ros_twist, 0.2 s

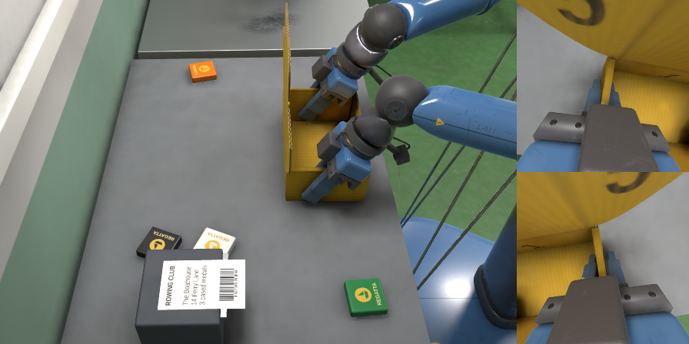R 410 -99 827, 52 -7 -85, -2 -100 7, 21. L 416 112 825, 52 0 -85, -2 -100 -1, 13. Base. Camera 505 714 1504, 0 -69 -73, -100 1 -1

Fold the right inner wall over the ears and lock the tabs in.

right_twist: {linear: {x: -0.001, y: -0.005, z: 0.020}, angular: {x: -0.03, y: 0.01, z: 0.00}}
right_gripper: {position: 0.019}
left_twist: {linear: {x: 0.000, y: 0.000, z: 0.000}, angular: {x: 0.00, y: 0.00, z: 0.00}}
left_gripper: {position: 0.005}
cmd_vel: {linear: {x: 0.000, y: 0.000}, angular: {z: 0.00}}
